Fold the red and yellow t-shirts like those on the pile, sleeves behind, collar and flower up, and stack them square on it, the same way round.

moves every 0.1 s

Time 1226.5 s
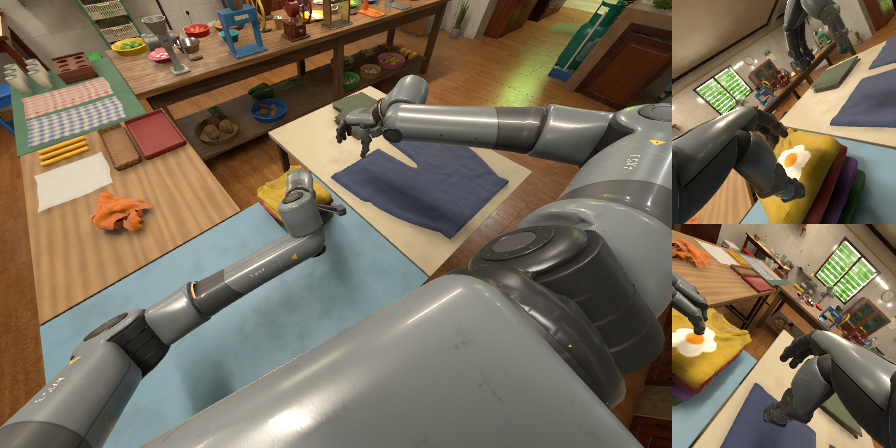C556 R513606394490599510429486569070t516503624i527589625m506590625r484590621e602546314 L479623361493593537517537409070t517497624i527410625m506410625r484410621e419597260

Lt532480499i502485497m500490500r500496500
Lt553454487i503467488m500469497r499484499
Lt551432468i505457478m500454490r497469493
Lt518424455i504467480m500455482r495454478
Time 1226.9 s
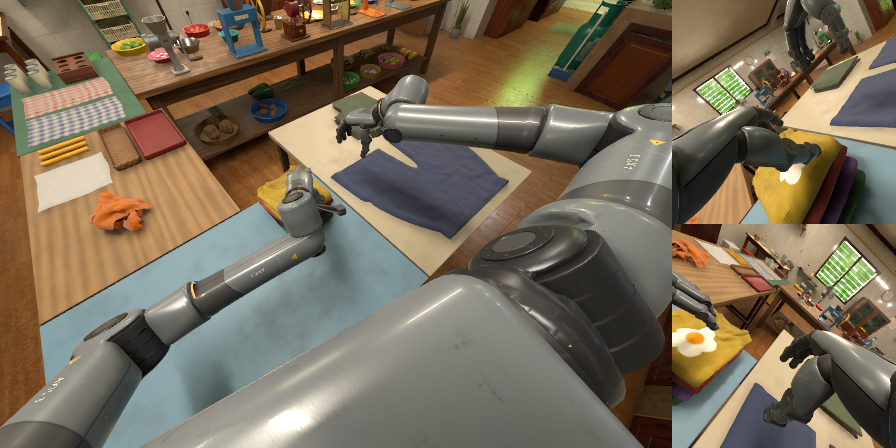C556 R513606394490599510429486569070t516503624i527589625m506590625r484590621e602546314 L479623361493593537517537409061t570457613i531379615m506380623r482394620e419597260

Lt488440461m500468480r496464479
L500500500t480466478i501493493r498483488
Li501495494m500492492r499493493
Li501496495r500496496
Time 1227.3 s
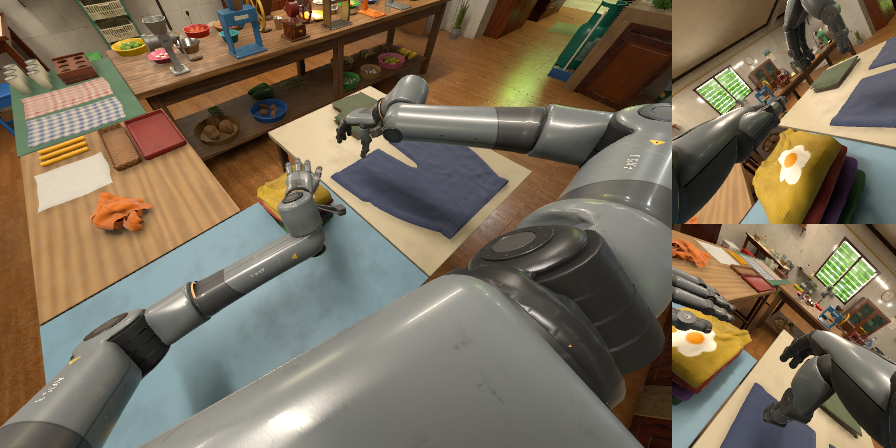C556 R513606394490599510429486569070t516503624i527589625m506590625r484590621e602546314 L479623361493593537517537409028t562399575i533361601m506349604r479360601e419597260

L499508503501500500500t497498500
L497522508503500501500
L495532511504500501500
L495535512504500500500e505505498
